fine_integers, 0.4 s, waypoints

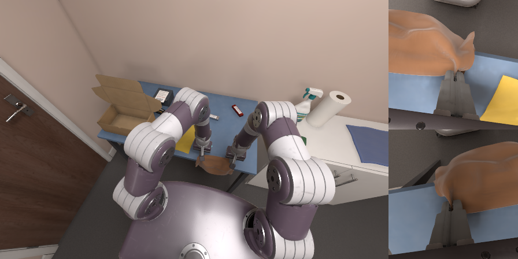R 388 -110 839, 2 1 -100, 0 100 1, 4. L 392 64 839, 3 -2 -100, 1 100 -2, 2. Base. Camera 13 17 1637, 55 14 -82, 24 -97 0
38788,-10980,83865,-29,31195,94,377,39200,6412,83915,88,31141,-305,215,0,0,0

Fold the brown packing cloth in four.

43967,-10988,82816,-7,31167,97,486,44313,6475,82810,92,31102,-285,324,38,1,0
